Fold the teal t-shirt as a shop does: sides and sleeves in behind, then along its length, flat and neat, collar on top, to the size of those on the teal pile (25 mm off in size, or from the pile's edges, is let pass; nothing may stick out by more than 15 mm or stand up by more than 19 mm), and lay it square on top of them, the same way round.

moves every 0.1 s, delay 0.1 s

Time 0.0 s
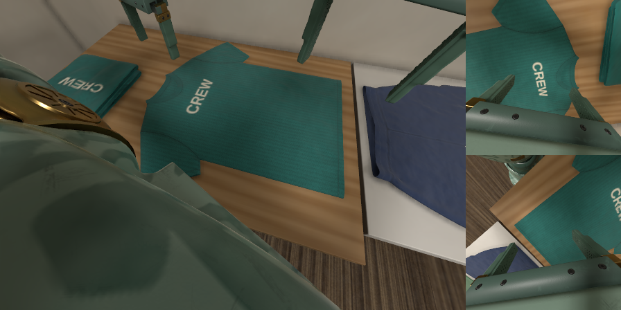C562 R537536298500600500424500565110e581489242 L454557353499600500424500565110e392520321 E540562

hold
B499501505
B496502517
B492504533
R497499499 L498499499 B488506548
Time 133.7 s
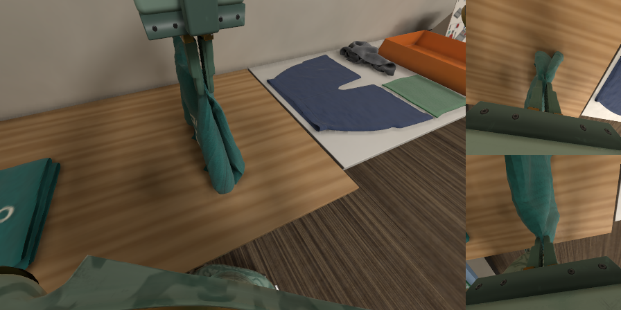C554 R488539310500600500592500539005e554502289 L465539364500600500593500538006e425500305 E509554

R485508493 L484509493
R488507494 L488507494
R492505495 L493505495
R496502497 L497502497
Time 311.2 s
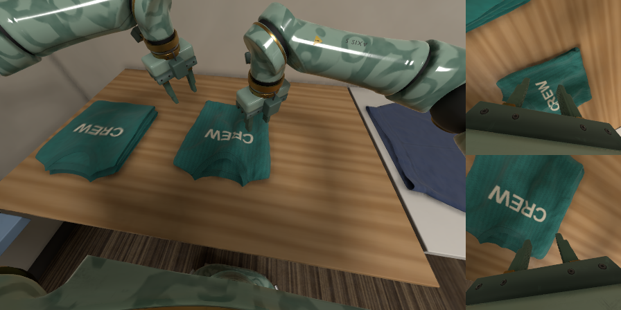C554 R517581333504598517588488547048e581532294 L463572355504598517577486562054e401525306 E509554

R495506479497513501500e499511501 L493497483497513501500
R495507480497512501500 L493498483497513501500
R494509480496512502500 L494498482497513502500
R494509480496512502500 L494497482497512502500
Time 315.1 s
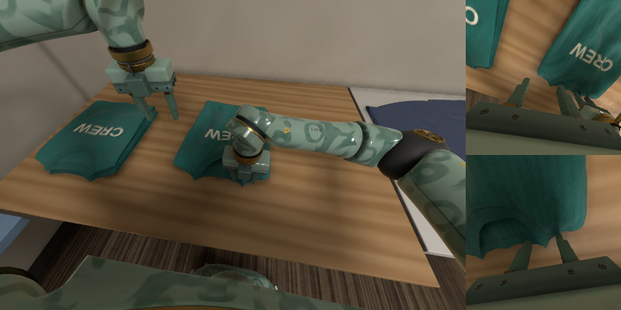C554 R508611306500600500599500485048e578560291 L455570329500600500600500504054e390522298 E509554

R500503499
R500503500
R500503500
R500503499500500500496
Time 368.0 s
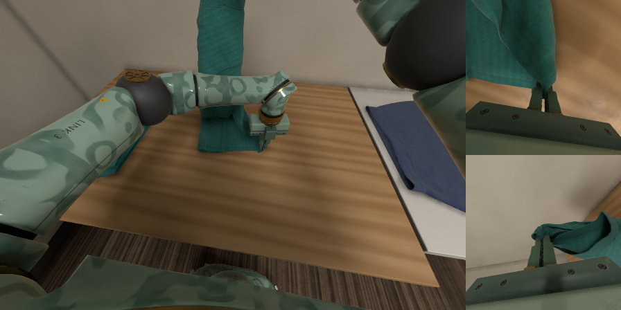C554 R492503396464531588540590485003e551515294 L526613339499600501600501502007e459545313 E509554

hold
L499503499
hold
hold
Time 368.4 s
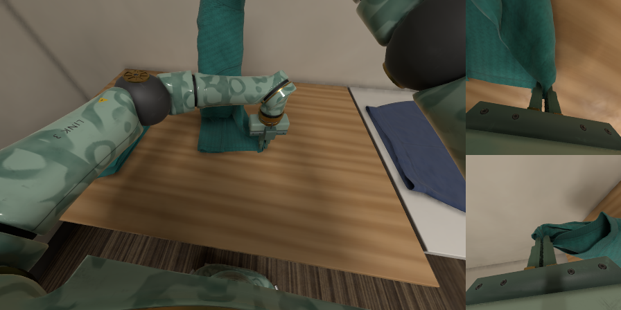C554 R492503396464531588540590485003e551515294 L526613339500600501600500502006e459545313 E509554

hold
R500498499 L500500499
R501496498 L500498497
R501493498 L500493496499500500500
R501490497 L499488495
R501488496 L500485493500499500500
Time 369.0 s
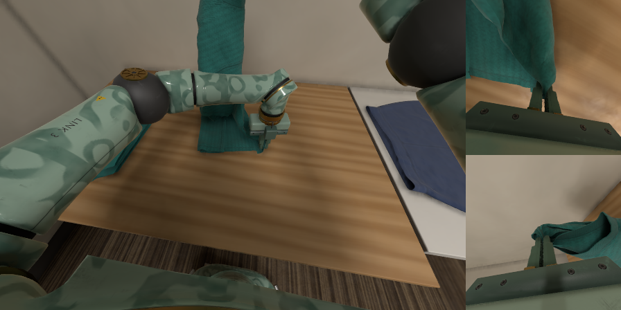C554 R493501395464531588540590485003e551515294 L525611338500600500600500502006e458544313 E509554

R502487495501500500500 L500485491
R503486495502501501500 L501487491499499501500
R504485495 L501489489499498501500
R504485495501501501500 L501491488
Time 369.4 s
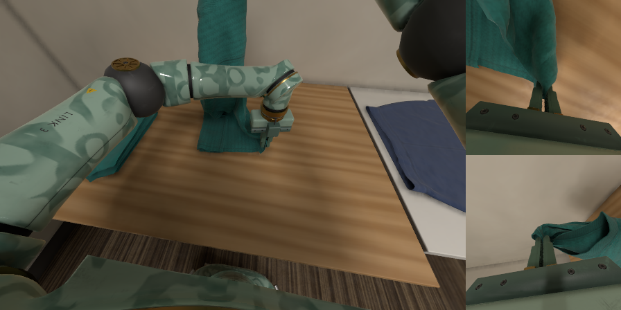C554 R494495393464530588540591486003e551512293 L526605335499600499600501504006e457541314 E509554

R504484494501501501500 L500491488500499500500
R504483494502501502500 L500492487500499500500
R505484494 L500493486500498500500
R505485494502501501500 L500493485
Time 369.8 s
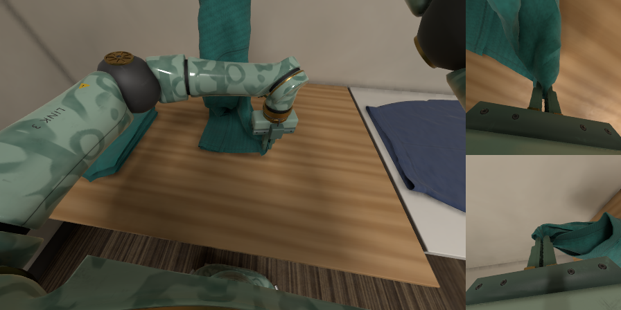C554 R496489391465527589538592487003e553509292 L526602329499600500600501506006e456539314 E509554

R504484493502501501500 L500493485500499500500
R505483493502501502500 L500494484500498500500
R505483493502501502500 L500494484
R505484493 L501495483499499500500
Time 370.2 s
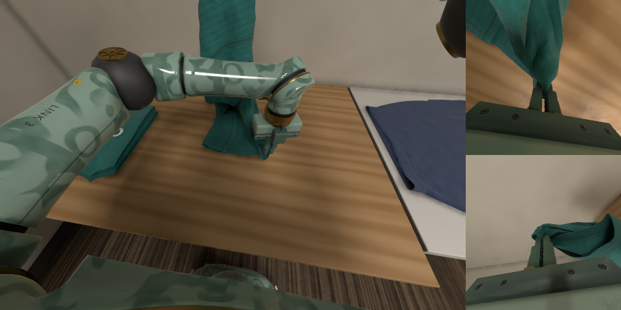C554 R498482389465524591536593489003e555507291 L526599323500600500600500508006e455537315 E509554

R506484493502501501500 L500495483499499500500
R507484492502501502500 L500496482500498500500
R507484492502501502500 L500496481
R506484492 L501497480500498500500
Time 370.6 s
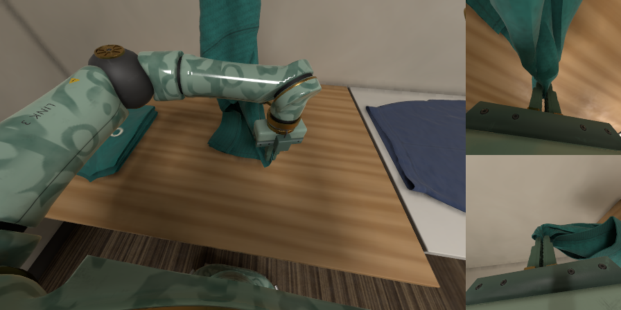C554 R500476386466522592534594490003e558504290 L526597316500600500599500510006e454537315 E509554

R506484492502501501500 L500497480
R506485492502501502500 L500498480
R506486493 L500498481500499500500
R506488494501500501500 L500499483499498500500
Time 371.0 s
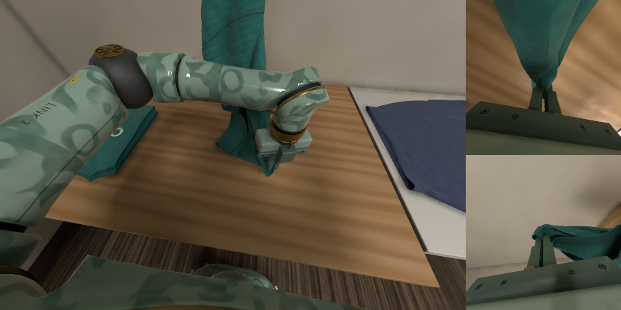C554 R503470383467519592532594492003e560502289 L526596307500600500599500512006e454536315 E509554

R505489494501500501500 L500499486
R503491496501501501500 L501499489
R502494497 L501499492
R501497498501500500500 L500500495
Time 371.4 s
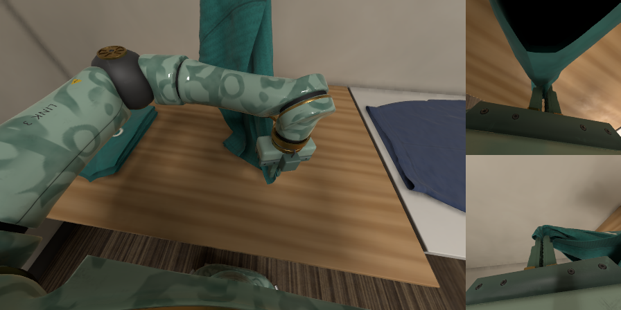C554 R505466381467518593531595492003e561500288 L526596302500600499599500513006e455537315 E509554

hold
hold
R499499499
hold
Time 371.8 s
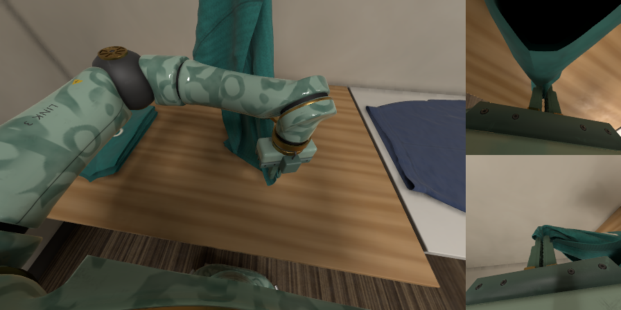C554 R505466381467518593531595493003e562500287 L526596301500600499599500513006e455537314 E509554

hold
hold
hold
hold
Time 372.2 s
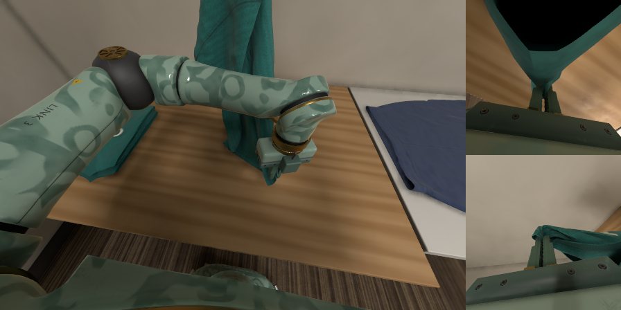C554 R505466381467518593531595493003e562500287 L526596301500600499599500513006e455537314 E509554

hold
hold
hold
hold
R502499500 L498499498
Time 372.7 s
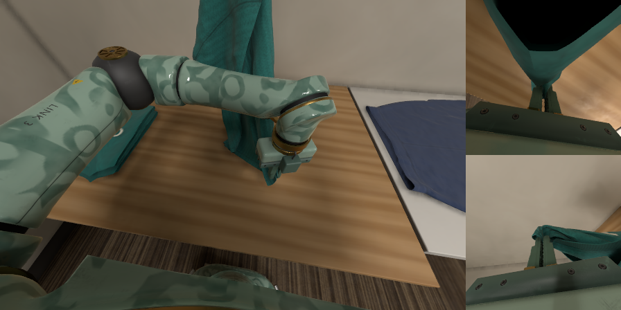C554 R505466381467518593531595493003e562500287 L526596301500600499599500513006e455537314 E509554

R505500502500501500500 L496498497501502500500
R507500503500502500500 L495497496501503500500
R508500503501502499500 L493496496501504500500
R510500504501502499500 L491495495500504500500
